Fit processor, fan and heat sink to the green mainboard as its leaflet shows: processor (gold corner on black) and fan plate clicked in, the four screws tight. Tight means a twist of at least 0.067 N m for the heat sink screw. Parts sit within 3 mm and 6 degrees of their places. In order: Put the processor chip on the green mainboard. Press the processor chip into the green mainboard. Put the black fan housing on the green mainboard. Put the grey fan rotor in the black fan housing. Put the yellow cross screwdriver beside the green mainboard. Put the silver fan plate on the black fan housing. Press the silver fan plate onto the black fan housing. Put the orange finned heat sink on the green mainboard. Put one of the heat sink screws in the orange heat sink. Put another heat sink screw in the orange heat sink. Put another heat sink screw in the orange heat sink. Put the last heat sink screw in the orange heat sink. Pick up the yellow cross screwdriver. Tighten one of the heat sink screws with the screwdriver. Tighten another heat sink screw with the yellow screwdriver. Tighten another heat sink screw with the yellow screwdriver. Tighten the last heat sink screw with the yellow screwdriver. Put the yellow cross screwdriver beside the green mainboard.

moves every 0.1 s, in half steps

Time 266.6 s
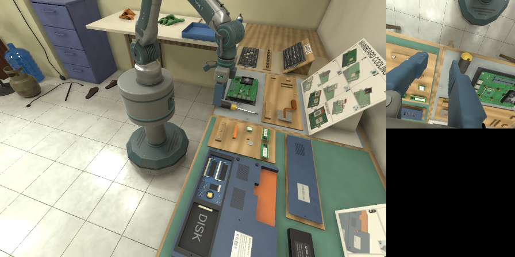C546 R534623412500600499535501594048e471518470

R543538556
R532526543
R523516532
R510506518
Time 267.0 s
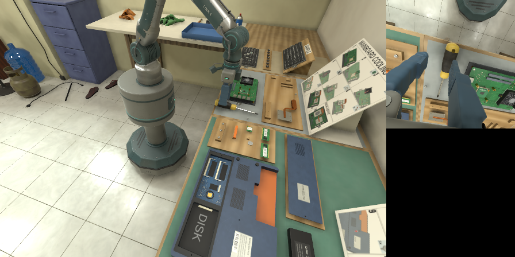C546 R542629421500600499535501594048e475519472

R503502507
hold
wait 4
R498496503
hold
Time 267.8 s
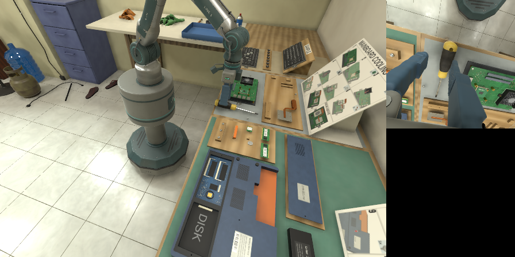C546 R542630422501600499535500594048e475519472

hold
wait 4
R499510506500500500496
R501522510
R502530513
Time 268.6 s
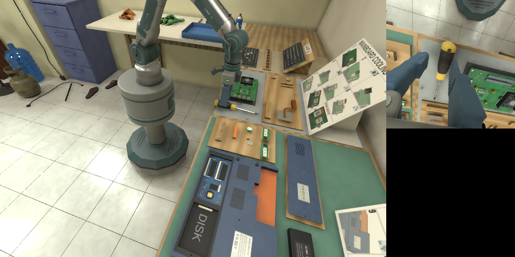C546 R542633423500600500535500594044e476519472

R501528510
R499522506
R498518503
R498514503
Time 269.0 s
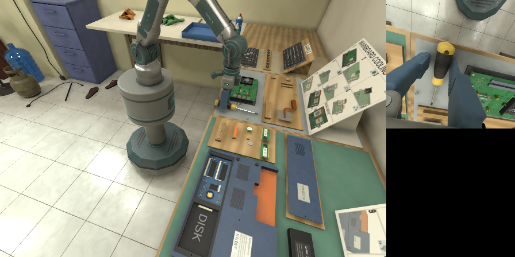C546 R542638424500600499535500594044e478520471

R497514501
R498508499
R498504496
hold
